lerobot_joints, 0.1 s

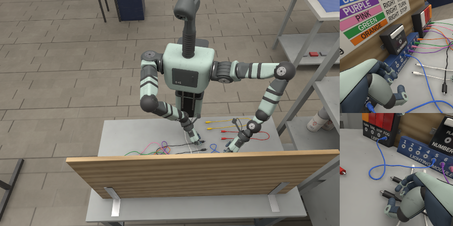R joints 92 -12 39 112 5 53 -5, 304 148 16, -18 48 -86, 94 34 0, 10, tips 15 23 90, 15 55 92, 5 37 63, -8 34 56. L joints 157 54 -23 125 -13 -7 -54, 398 286 150, -10 -42 -90, -97 25 -1, 10, tips 14 -23 91, 14 -56 92, 5 -36 63, -8 -34 56. Torso joints 829. Base. Camera 995 154 1247, -57 -16 -81, -24 97 -3
{"right_j1.pos": 92.0, "right_j2.pos": -11.7, "right_j3.pos": 39.1, "right_j4.pos": 112.4, "right_j5.pos": 4.9, "right_j6.pos": 53.1, "right_j7.pos": -5.0, "right_grip.pos": 13, "right_thumb_x.pos": 14.9, "right_thumb_y.pos": 23.2, "right_thumb_z.pos": 90.2, "right_index_x.pos": 14.8, "right_index_y.pos": 55.4, "right_index_z.pos": 91.8, "right_middle_x.pos": 5.4, "right_middle_y.pos": 37.0, "right_middle_z.pos": 62.6, "right_ring_x.pos": -8.4, "right_ring_y.pos": 33.6, "right_ring_z.pos": 55.7, "left_j1.pos": 156.6, "left_j2.pos": 54.3, "left_j3.pos": -22.9, "left_j4.pos": 124.7, "left_j5.pos": -12.5, "left_j6.pos": -7.5, "left_j7.pos": -54.4, "left_grip.pos": 13, "left_thumb_x.pos": 14.4, "left_thumb_y.pos": -23.2, "left_thumb_z.pos": 90.8, "left_index_x.pos": 14.3, "left_index_y.pos": -55.7, "left_index_z.pos": 91.8, "left_middle_x.pos": 5.2, "left_middle_y.pos": -36.3, "left_middle_z.pos": 62.6, "left_ring_x.pos": -8.4, "left_ring_y.pos": -33.7, "left_ring_z.pos": 55.8, "t1.pos": 829.2, "forward.pos": 0.0, "left.pos": 0.0, "turn_left.pos": 0.0}

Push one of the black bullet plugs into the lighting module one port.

{"right_j1.pos": 91.5, "right_j2.pos": -10.9, "right_j3.pos": 38.1, "right_j4.pos": 111.3, "right_j5.pos": 0.5, "right_j6.pos": 50.8, "right_j7.pos": -10.4, "right_grip.pos": 13, "right_thumb_x.pos": 15.1, "right_thumb_y.pos": 22.7, "right_thumb_z.pos": 90.6, "right_index_x.pos": 14.7, "right_index_y.pos": 55.3, "right_index_z.pos": 91.8, "right_middle_x.pos": 5.4, "right_middle_y.pos": 37.1, "right_middle_z.pos": 62.7, "right_ring_x.pos": -8.4, "right_ring_y.pos": 33.4, "right_ring_z.pos": 55.8, "left_j1.pos": 157.3, "left_j2.pos": 53.9, "left_j3.pos": -23.2, "left_j4.pos": 125.0, "left_j5.pos": -12.4, "left_j6.pos": -7.7, "left_j7.pos": -54.0, "left_grip.pos": 13, "left_thumb_x.pos": 14.5, "left_thumb_y.pos": -22.5, "left_thumb_z.pos": 91.2, "left_index_x.pos": 14.0, "left_index_y.pos": -55.6, "left_index_z.pos": 91.6, "left_middle_x.pos": 5.2, "left_middle_y.pos": -36.4, "left_middle_z.pos": 62.8, "left_ring_x.pos": -8.4, "left_ring_y.pos": -33.8, "left_ring_z.pos": 56.2, "t1.pos": 826.2, "forward.pos": 0.0, "left.pos": 0.0, "turn_left.pos": 0.0}
